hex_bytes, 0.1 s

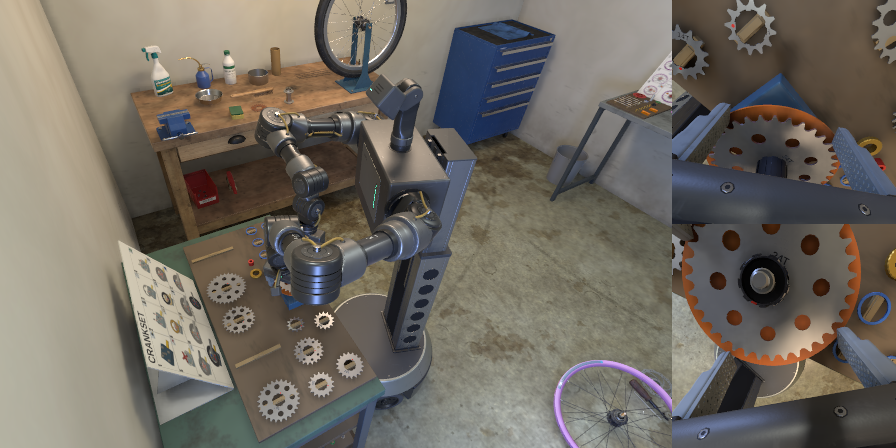R -61 953 853, -6 99 -16, -93 0 35, 100. L -106 953 739, 5 99 16, -94 -1 35, 101. Base. Camera 1905, 3 68 73, 100 -4 0

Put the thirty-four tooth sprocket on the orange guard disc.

7D38117E88008008000C98278017F9800800800096800800800
